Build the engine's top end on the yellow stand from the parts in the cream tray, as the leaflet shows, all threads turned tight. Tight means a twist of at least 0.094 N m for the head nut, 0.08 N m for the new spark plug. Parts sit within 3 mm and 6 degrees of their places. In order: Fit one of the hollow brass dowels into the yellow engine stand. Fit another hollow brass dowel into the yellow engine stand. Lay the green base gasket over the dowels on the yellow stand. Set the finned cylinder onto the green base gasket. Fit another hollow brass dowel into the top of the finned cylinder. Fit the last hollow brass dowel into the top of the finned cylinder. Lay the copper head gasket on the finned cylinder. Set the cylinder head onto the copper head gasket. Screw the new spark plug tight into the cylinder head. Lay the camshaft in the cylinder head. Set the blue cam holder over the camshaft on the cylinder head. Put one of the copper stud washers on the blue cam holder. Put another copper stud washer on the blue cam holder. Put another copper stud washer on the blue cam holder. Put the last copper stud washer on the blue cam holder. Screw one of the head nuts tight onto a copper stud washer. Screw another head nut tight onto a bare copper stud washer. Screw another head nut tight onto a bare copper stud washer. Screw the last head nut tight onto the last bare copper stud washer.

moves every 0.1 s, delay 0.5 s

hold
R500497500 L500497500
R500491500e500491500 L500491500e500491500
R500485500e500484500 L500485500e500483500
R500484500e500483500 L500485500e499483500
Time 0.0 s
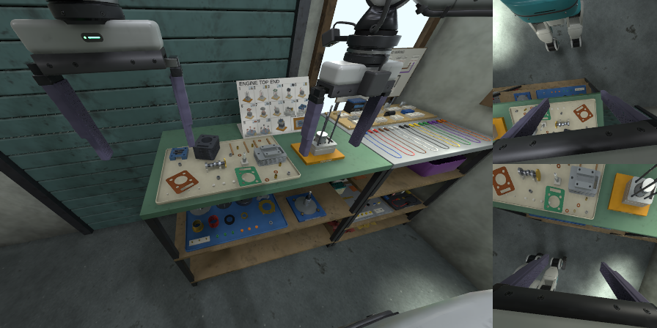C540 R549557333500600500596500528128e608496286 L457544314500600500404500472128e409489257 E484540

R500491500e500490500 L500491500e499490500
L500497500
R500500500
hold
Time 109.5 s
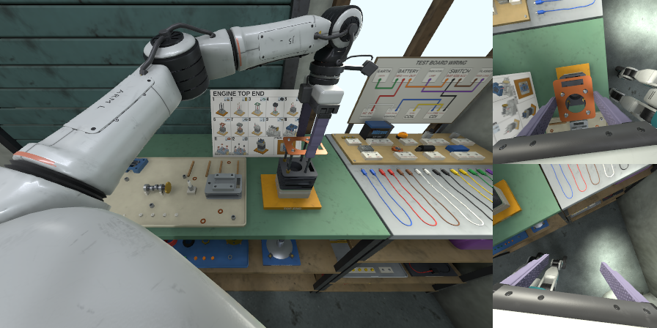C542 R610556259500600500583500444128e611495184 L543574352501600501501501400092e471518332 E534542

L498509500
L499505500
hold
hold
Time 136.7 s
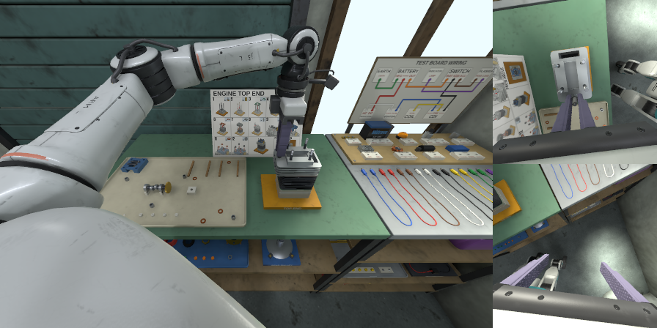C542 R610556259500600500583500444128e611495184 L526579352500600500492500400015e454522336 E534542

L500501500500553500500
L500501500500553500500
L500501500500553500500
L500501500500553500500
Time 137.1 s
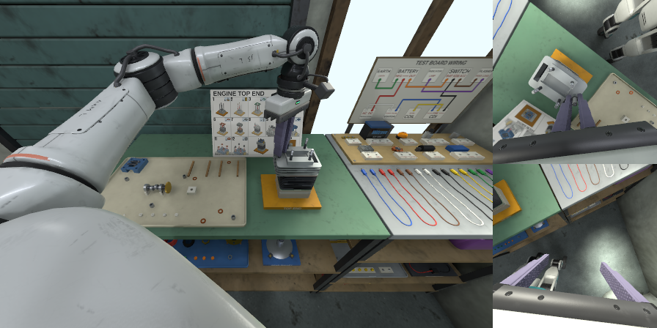C542 R610556259500600500583500444128e611495184 L526579353500600500422500437015e454524337 E534542

L500501500500553500500
L500501500500553500500
L500501500500550500500
L500501500500531500500
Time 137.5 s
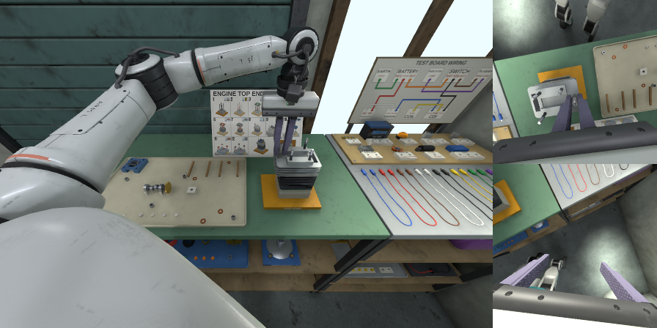C542 R610556259500600500583500444128e611495184 L526579352500600500401500513015e454525337 E534542

L500501500500511500500
hold
hold
L500501500500499500510
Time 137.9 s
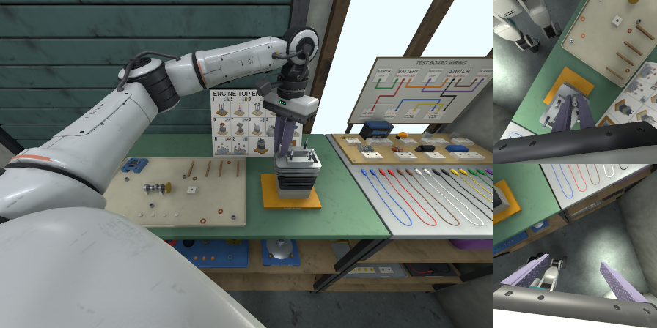C542 R610556259500600500583500444128e611495184 L526580352500600500440500580015e454527337 E534542

L500501500500495500508
L500501500500477500500e498495499
L500501500500457500500
L500501500500448500500
L500500500500447500500
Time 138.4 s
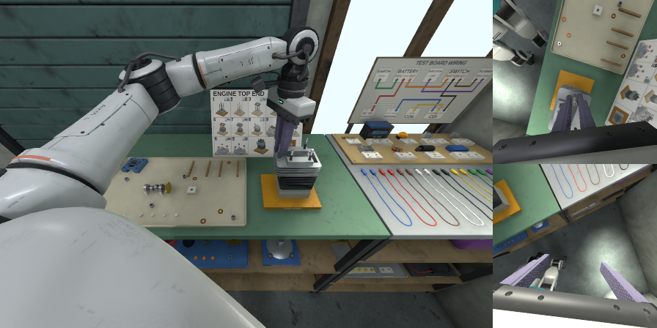C542 R610556259500600500583500444128e611495184 L526580352500600500456500590015e454527337 E534542

L500499500500448500500
L500500500500447500500
L500500500500447499500
L500500500500447499500
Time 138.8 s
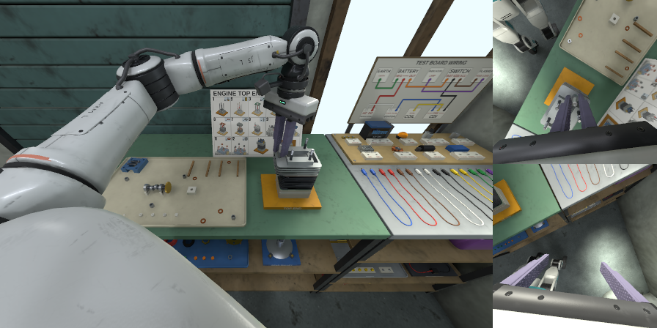C542 R610556259500600500583500444128e611495184 L526579352500600500436500577018e454526337 E534542

L500500500500447500500
L500500500500448500500e500494499
L500499500500448500500
L500499500500447500500
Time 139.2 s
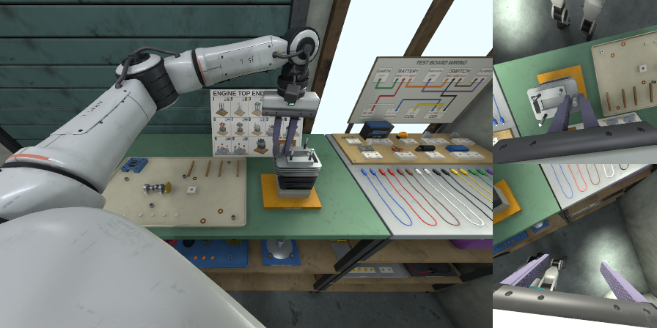C542 R610556259500600500583500444128e611495184 L526580352500600500400500497023e454525337 E534542

L500500500500447500500
L500500500500447500500
L500500500500447499500
L500500500500447499500
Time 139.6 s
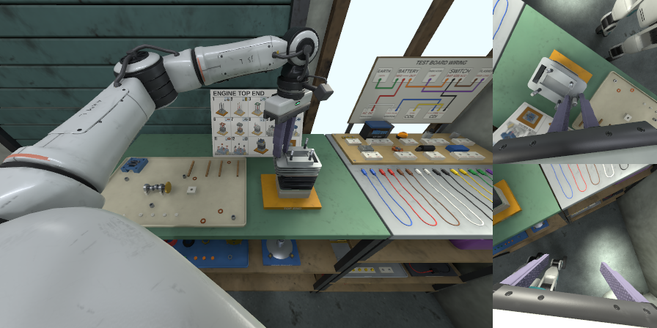C542 R610556259500600500583500444128e611495184 L526580352500600500432500426023e454524337 E534542

L500500500500448500500e500495499
L500500500500448500500
L500500500500447500500
L500500500500447500500
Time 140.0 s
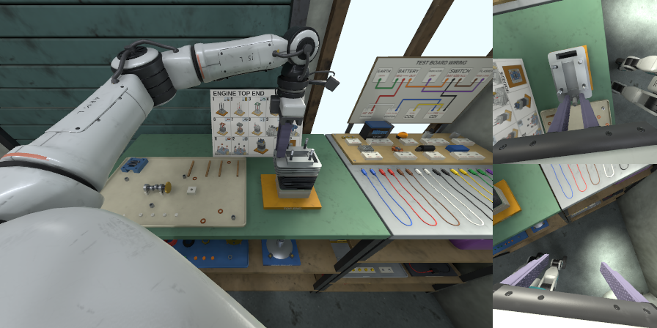C542 R610556259500600500583500444128e611495184 L526580352500600500506500400023e454523336 E534542

L500500500500447500500e501492498
L500500499500447500500
L500499500500448500500
L500500500500448500500
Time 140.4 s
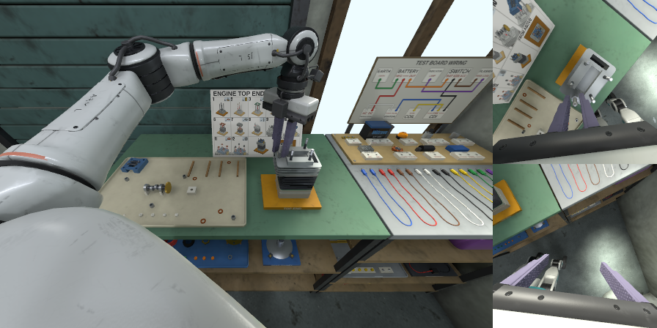C542 R610556259500600500583500444128e611495184 L526580352500600500576500435023e453521336 E534542

L500500500500447500500
L500500500500451500477
L500500500500469500500
L500500500500488500500
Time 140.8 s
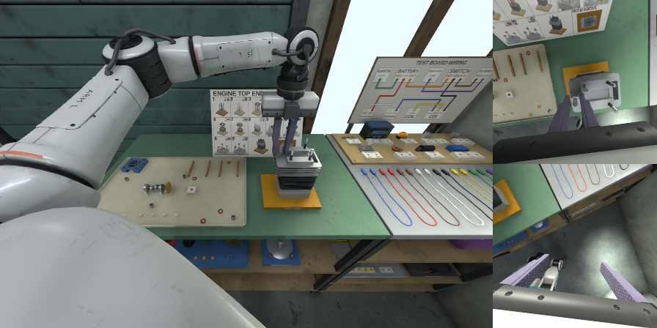C542 R610556259500600500583500444128e611495184 L526580352500600500600500500023e453518335 E534542

hold
L500500500499505500500
L500500500499524500500
L500500500500543500500
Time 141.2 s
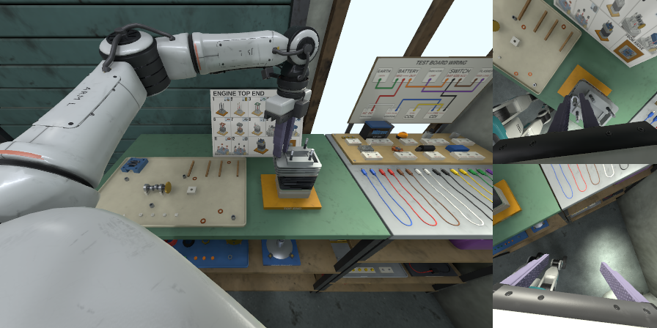C542 R610556259500600500583500444128e611495184 L526579352500600500564500577023e453517335 E534542

L500500500500552500500
L500500500500553500500
L500500500500553500500
L500500500500553500500e499501500
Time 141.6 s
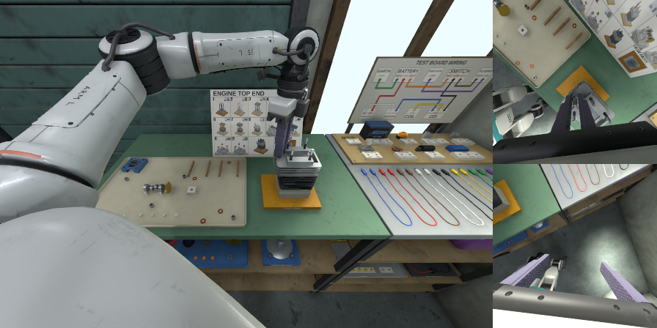C542 R610556259500600500583500444128e611495184 L526579352500600500558500582016e453517335 E534542

L500500500500553500500
L500500500500553500500
L500500500500554500500
L500500500500554499500
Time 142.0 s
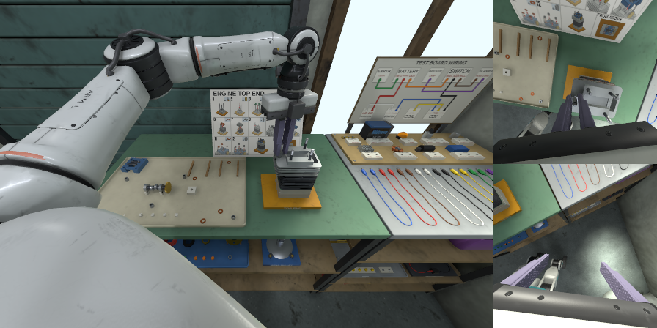C542 R610556259500600500583500444128e611495184 L526580352500600500597500523015e453519336 E534542

L500500500500553500500
L500500500500553500500
L500500500500553500500
L500500500500553500500e500500500
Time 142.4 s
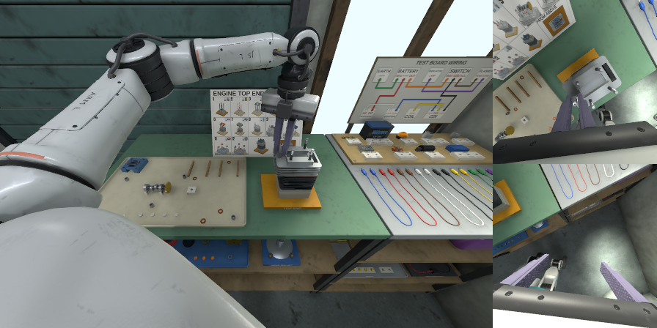C542 R610556259500600500583500444128e611495184 L526579352500600500584500446015e454520336 E534542

L500500500500554500500
L500500500500554500500
L500500500500553500500
L500500500500553500500
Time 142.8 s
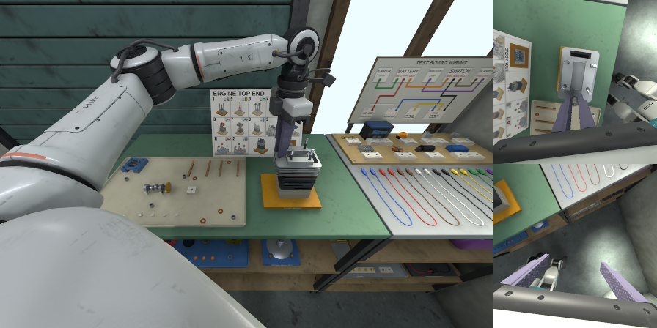C542 R610556259500600500583500444128e611495184 L526580352500600500518500402015e453523336 E534542

L500500500500553500500
L500500500500553500500
L500500500500553500500
L500500500500554500500
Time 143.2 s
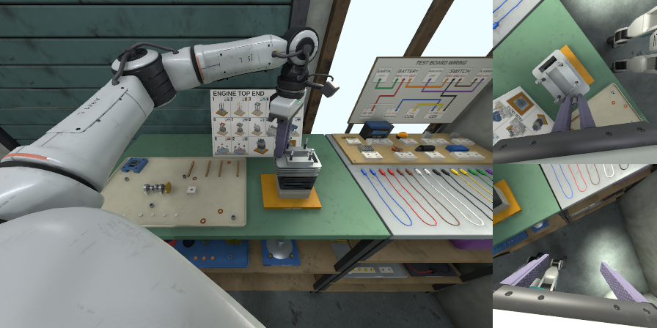C542 R610556259500600500583500444128e611495184 L526580352500600500441500419015e453524337 E534542

L500500500500554500500e501499500
L500500500500553500500
L500500500500553500500
L500500500500550500500
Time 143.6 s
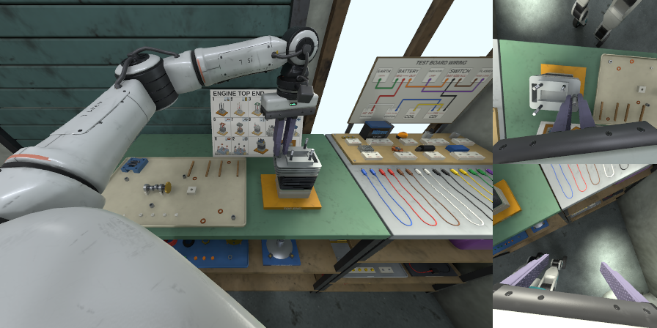C542 R610556259500600500583500444128e611495184 L526580352500600500401500487015e454525337 E534542

L500500500500531500500
hold
hold
L500500500500500500500
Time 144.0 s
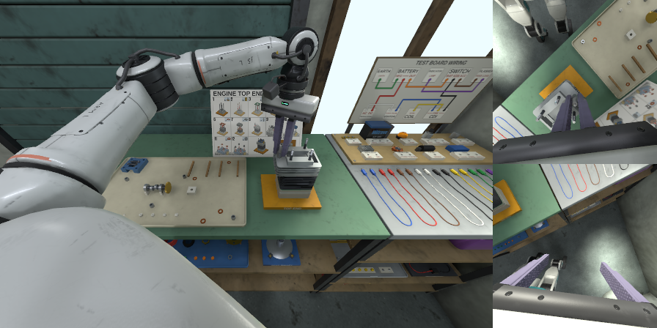C542 R610556259500600500583500444128e611495184 L526580352500600500422500563015e454526337 E534542

L500500500500500500510
L500500500500500500508
L500500500500496500500
L500500500500477500500
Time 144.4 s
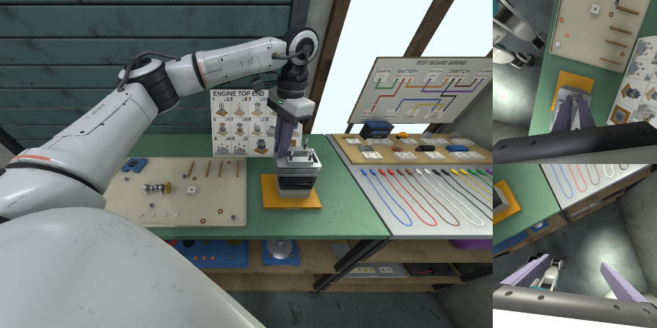C542 R610556259500600500583500444128e611495184 L526580352500600500460500592015e454527337 E534542

L500500500500457500500
L500500500500449500500
L500500500500448500500
L500500500500447500500e499495499
L500500500500447500500
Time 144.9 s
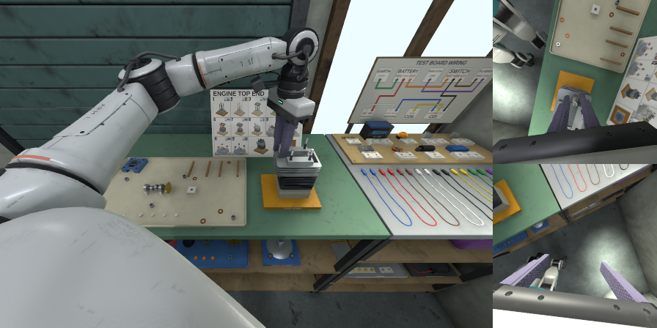C542 R610556259500600500583500444128e611495184 L526580352500600500458500591025e454527337 E534542

L500500500500447500500
L500500500500447500500
L500500500500447500500
L500500500500448499500
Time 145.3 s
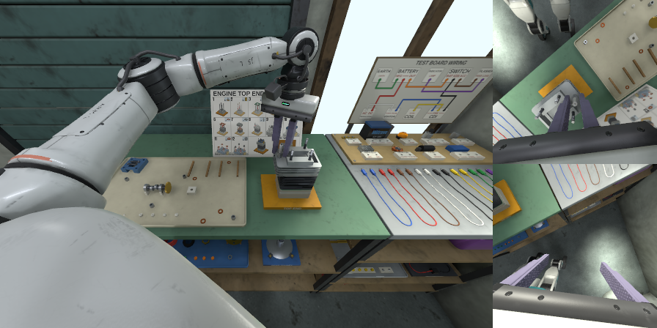C542 R610556259500600500583500444128e611495184 L526580352500600500409500541023e454527337 E534542

L500500500500448499500
L500500500500447500500e499494499
L500500500500447500500
L500500500500447500500
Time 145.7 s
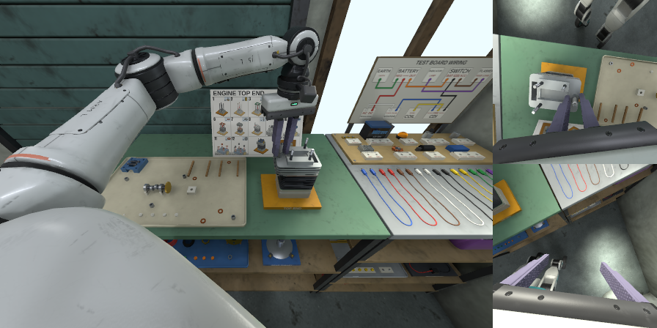C542 R610556259500600500583500444128e611495184 L526580352500600500407500462023e454525337 E534542

L500500500500447500500
L500500500500447500500
L500500499500448500500
L500500500500448500500e499493498
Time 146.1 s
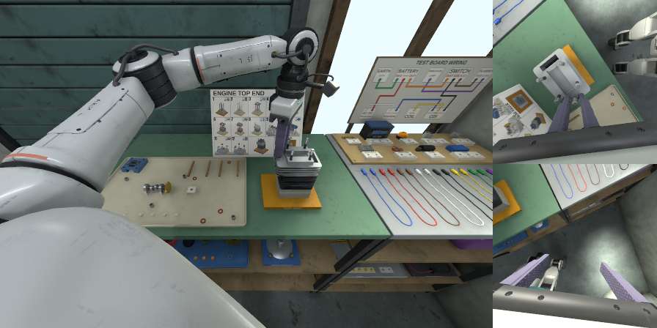C542 R610556259500600500583500444128e611495184 L526580352500600500462500407023e454524337 E534542

L500500500500447500500
L500499500500447500500
L500500500500447500500
L500500500500447500500
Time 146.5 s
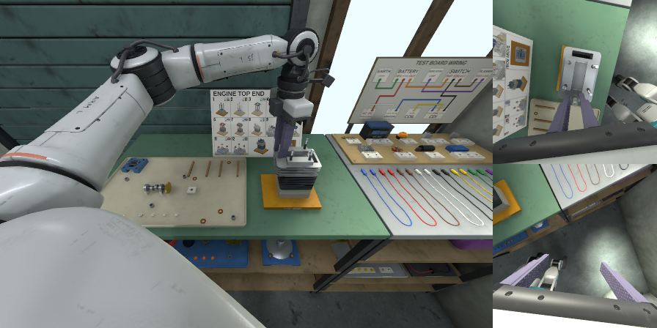C542 R610556259500600500583500444128e611495184 L526580352500600500541500409023e454522336 E534542

L500500500500448500500
L500500500500448500500
L500500500500447500500
L500500500500451500477
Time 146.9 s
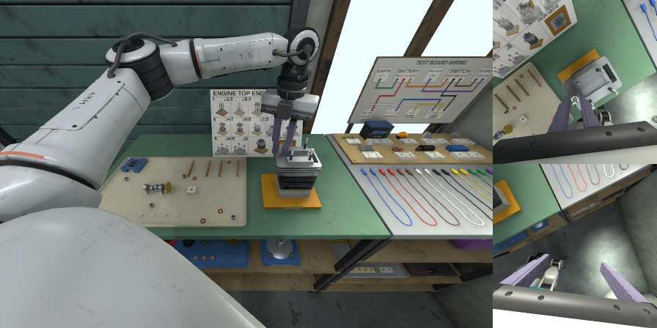C542 R610556259500600500583500444128e611495184 L526580352500600500594500466023e453520336 E534542

L500500500500469500500
L500500500500488500500
L500500500500498500500
L500500500500505500500
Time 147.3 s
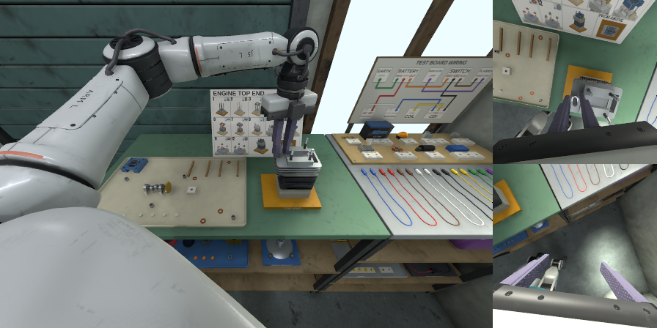C542 R610556259500600500583500444128e611495184 L526580352500600500590500544023e453518335 E534542

L500500500500524500500
L500500500500542500500e499500500
L500500500500551500500
L500500500500553500500
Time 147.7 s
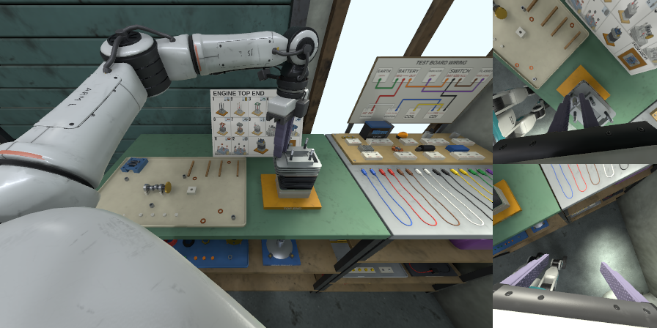C542 R610556259500600500583500444128e611495184 L526580352500600500559500581023e453518335 E534542

L500500500500553500500
L500500500500553500500
L500500500500553500500
L500500500500553500500
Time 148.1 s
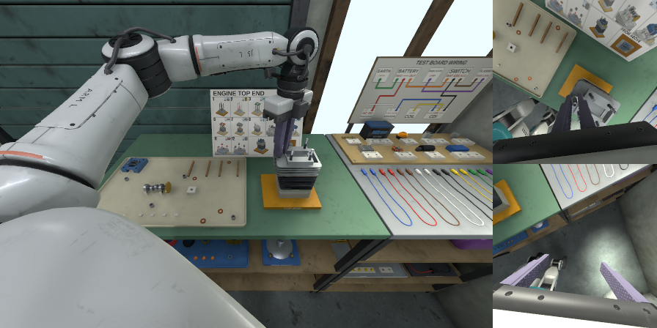C542 R610556259500600500583500444128e611495184 L526580352500600500577500564015e453518335 E534542

L500500500500553499500
L500500500500553499500
L500500500500553500500
L500500500500552500500e501500500
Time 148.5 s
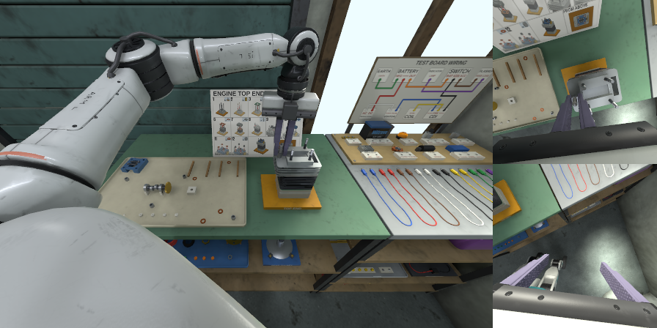C542 R610556259500600500583500444128e611495184 L526580352500600500598500479015e453520336 E534542

L500500500500552500500
L500500500500553500500
L500500500500553500500
L500500500500553500500
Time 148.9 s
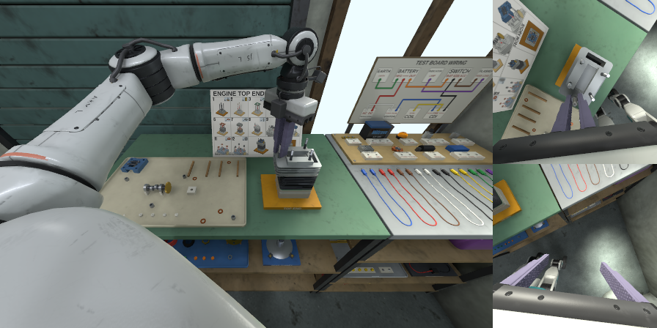C542 R610556259500600500583500444128e611495184 L526580352500600500553500415015e453522336 E534542

L500500500500553500500
L500500500500553500500
L500500500500553500500
L500500500500553500500e500500500
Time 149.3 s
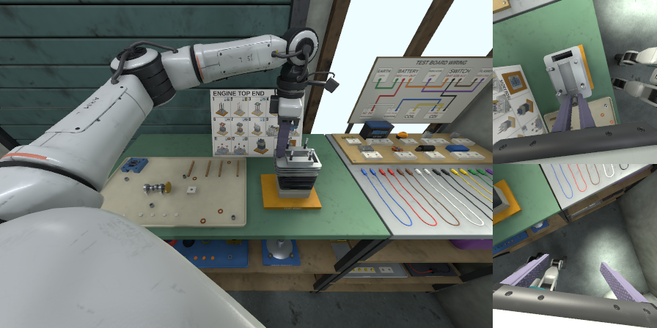C542 R610556259500600500583500444128e611495184 L526580352500600500486500401015e453523337 E534542

L500500500500553500500
L500500500500553500500
L500500500500553500500
L500500500500553500500
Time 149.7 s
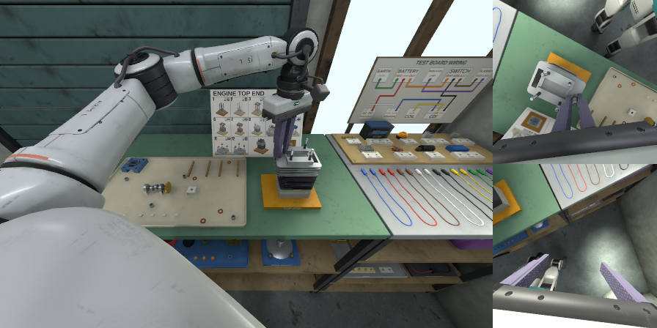C542 R610556259500600500583500444128e611495184 L526580352500600500419500442015e454525337 E534542

L500500500500553500500
L500500500500549500500
L500500500500530500500
L500500500500511500500
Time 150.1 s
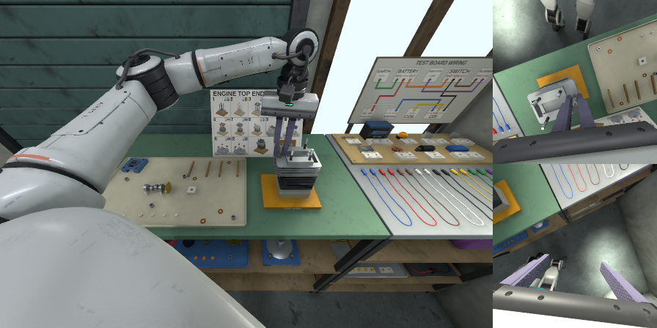C542 R610556259500600500583500444128e611495184 L526580352500600500402500518015e454526337 E534542

hold
hold
L500500500500499500510
L500500500500495500508
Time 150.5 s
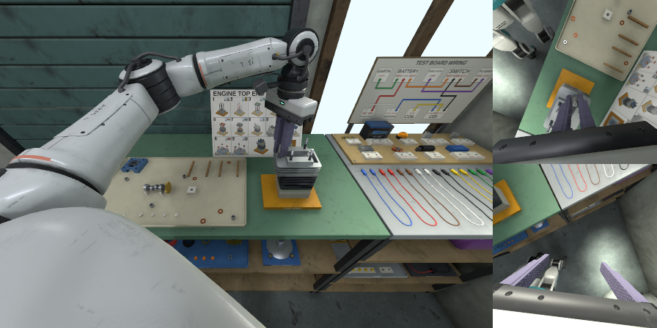C542 R610556259500600500583500444128e611495184 L526580352500600500452500588015e454527337 E534542

L500500500500477500500
L500500500500458500500e498495499
L500500500500449500500
L500499500500447500500
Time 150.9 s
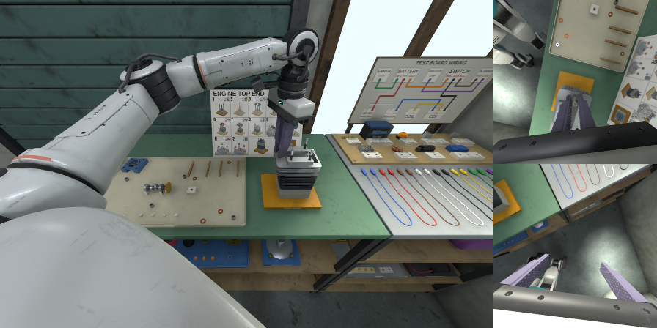C542 R610556259500600500583500444128e611495184 L526580352500600500461500592015e454528337 E534542

L500500500500447500500
L500500500500447500500
L500500500500447500500
L500500500500447500500
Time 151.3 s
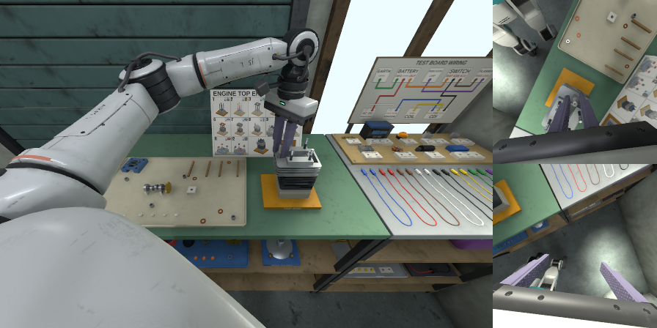C542 R610556259500600500583500444128e611495184 L526580352500600500440500580023e454527337 E534542

L500500500500448500500
L500500500500448500500e498494499
L500500500500447500500
L500500500500447500500
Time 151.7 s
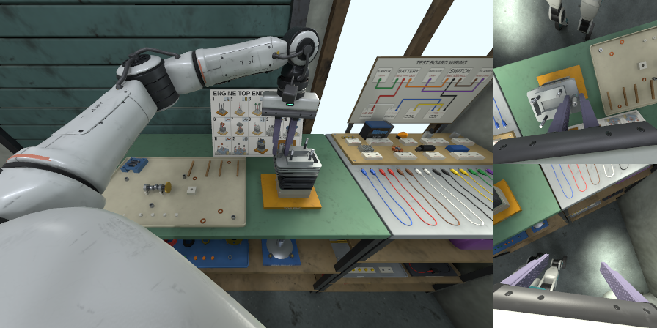C542 R610556259500600500583500444128e611495184 L526580352500600500401500512023e454525337 E534542

L500500500500447500500
L500500500500447500500
L500500500501447500500
L500500500501448500500
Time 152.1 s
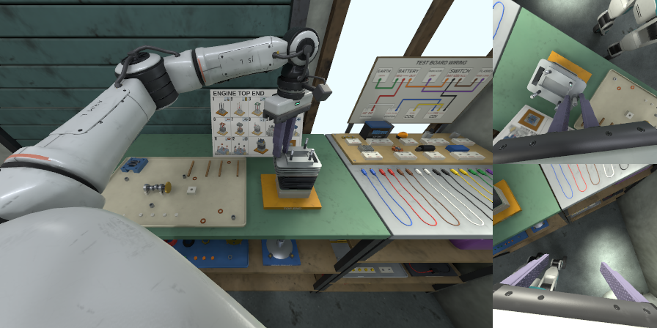C542 R610556259500600500583500444128e611495184 L526580352500600500429500430023e454524337 E534542

L500500500500448500500
L500500500500447500500e500495499
L500500500500447500500
L500500500500447500500
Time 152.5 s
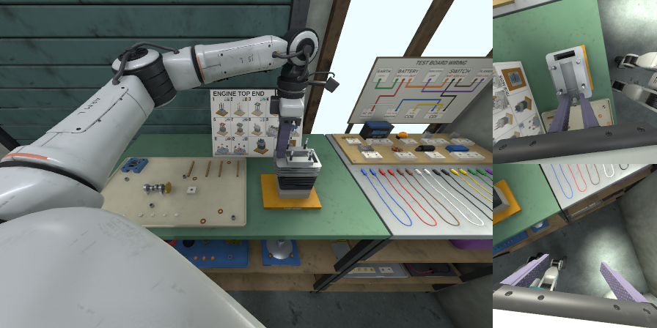C542 R610556259500600500583500444128e611495184 L526580352500600499502499400023e454523337 E534542

L500500500500447500500
L500500500500448500500e499493498
L500500500500448500500
L500499500500447500500
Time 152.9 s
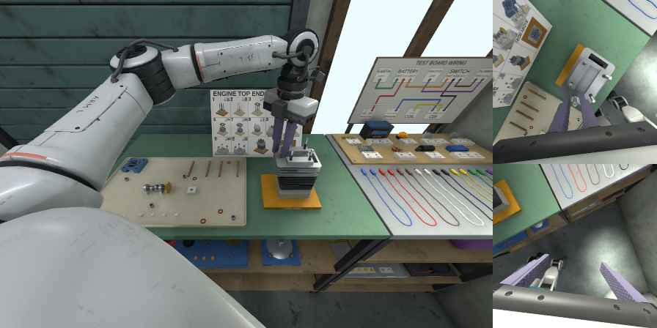C542 R610556259500600500583500444128e611495184 L526580352500600500573500432023e454522336 E534542

L500500500500447500500
L500500500500451500477
L500500500500469500500
L500500500500489500500
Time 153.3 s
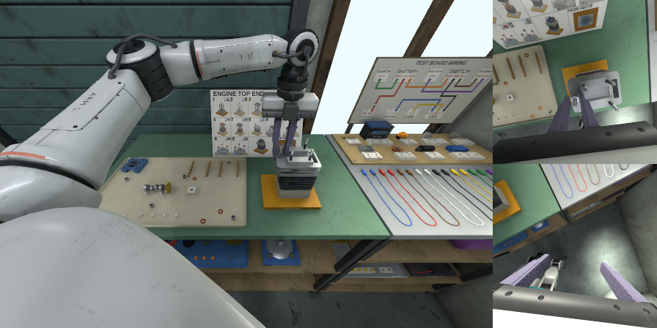C542 R610556259500600500583500444128e611495184 L526580352500600500600500505023e453520336 E534542

hold
L500500500500504500500
L500500500500523500500
L500500500500543500500
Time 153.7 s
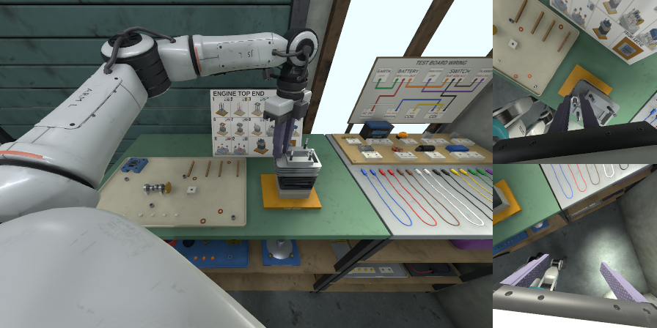C542 R610556259500600500583500444128e611495184 L526580352500600500567500574023e453518335 E534542

L500500500500551500500
L500500500500552500500
L500500500500553500500
L500500500500553500500e500501500
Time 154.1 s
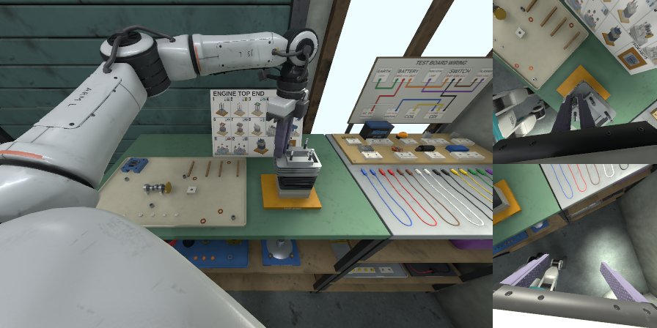C542 R610556259500600500583500444128e611495184 L526580352500600500562500579015e453518335 E534542

L500500500500553500500
L500500500500553500500
L500500500500553500500
L500500500500553500500
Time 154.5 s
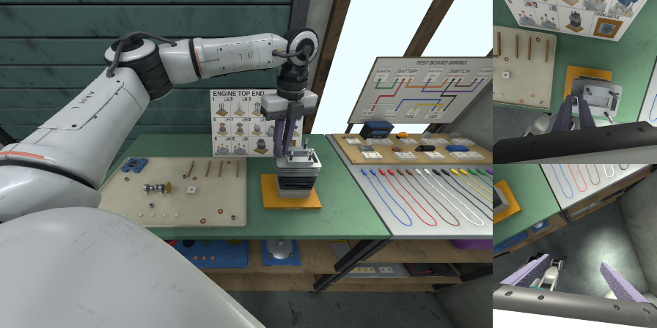C542 R610556259500600500583500444128e611495184 L526580352500600500598500519015e453520336 E534542

L500500500500553500500
L500500500500552500500
L500500500500552500500
L500500500500553500500e499500500
